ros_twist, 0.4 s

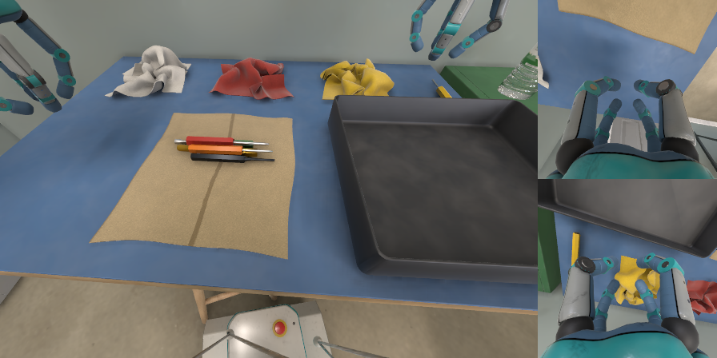R 483 -340 127, -1 1 -100, 64 77 0, 38, tips 0 -26 123, 26 0 123, 0 26 123, -26 0 123. L 430 234 118, 0 0 -100, -69 -72 0, 29, tips 0 21 123, 21 0 123, 0 -21 123, -21 0 123. Base. Head -9 52. Camera 151 -11 254, 61 -9 -79, -15 -99 0

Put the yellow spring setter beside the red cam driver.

right_twist: {linear: {x: 0.038, y: -0.206, z: -0.013}, angular: {x: 0.00, y: 0.01, z: -0.51}}
right_gripper: {position: 0.038}
right_thumb: {thumb_x: 0.000, thumb_y: 0.000, thumb_z: 0.000}
right_index: {index_x: 0.000, index_y: 0.000, index_z: 0.000}
right_middle: {middle_x: 0.000, middle_y: 0.000, middle_z: 0.000}
right_ring: {ring_x: 0.000, ring_y: 0.000, ring_z: 0.000}
left_twist: {linear: {x: 0.000, y: 0.000, z: 0.000}, angular: {x: 0.00, y: 0.00, z: 0.00}}
left_gripper: {position: 0.029}
left_thumb: {thumb_x: 0.000, thumb_y: 0.000, thumb_z: 0.000}
left_index: {index_x: 0.000, index_y: 0.000, index_z: 0.000}
left_middle: {middle_x: 0.000, middle_y: 0.000, middle_z: 0.000}
left_ring: {ring_x: 0.000, ring_y: 0.000, ring_z: 0.000}
cmd_vel: {linear: {x: 0.000, y: 0.000}, angular: {z: 0.000}}
head: {pan: 0.00, tilt: 0.00}
